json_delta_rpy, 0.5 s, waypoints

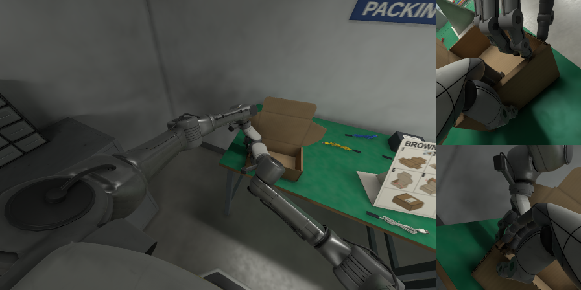R 650 119 890, 37 19 -91, 82 40 41, 33, tips 15 26 134, 25 76 135, 6 75 135, -12 75 131. L 743 150 830, 0 6 -100, 3 100 6, 4, tips 18 -43 133, 27 -64 132, 7 -62 129, -12 -59 126. Base. Head 27 45. Camera 125 37 1471, 63 32 -70, 45 -89 0

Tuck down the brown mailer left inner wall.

{"right": {"position": {"x": 2.2, "y": -1.9, "z": -16.9}, "rotation": {"roll": -1.6, "pitch": 1.9, "yaw": -0.4}, "grip": 0.30, "thumb": {"thumb_x": 0.2, "thumb_y": 0.0, "thumb_z": 0.0}, "index": {"index_x": -0.9, "index_y": -5.2, "index_z": 1.4}, "middle": {"middle_x": 0.0, "middle_y": 0.7, "middle_z": 0.0}}, "left": {"position": {"x": -0.4, "y": -1.8, "z": 1.3}, "rotation": {"roll": -0.2, "pitch": 0.1, "yaw": -0.1}, "grip": 0.00, "thumb": {"thumb_x": -0.1, "thumb_y": -0.3, "thumb_z": 0.1}, "index": {"index_x": 0.4, "index_y": -0.1, "index_z": 0.3}, "middle": {"middle_x": 0.0, "middle_y": 0.1, "middle_z": 0.4}, "ring": {"ring_x": 0.0, "ring_y": 0.5, "ring_z": 0.1}}}
